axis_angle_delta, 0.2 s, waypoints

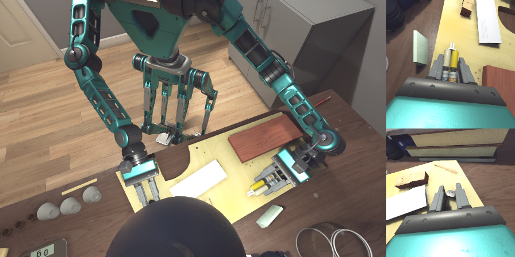R 584 256 22, 61 61 -50, 70 -71 0, 26. L 404 542 21, 57 -47 -68, -63 -77 0, 35. Camera 619 428 603, -46 -24 -85, -40 91 -4

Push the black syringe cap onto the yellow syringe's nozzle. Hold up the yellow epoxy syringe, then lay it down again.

right position: -0.1 -0.2 3.4; rotation: 0.49 0.80 -0.35 3.0; gripper: 0.0
left position: 0.0 -0.6 2.4; rotation: 0.37 -0.93 0.02 1.0; gripper: 2.5
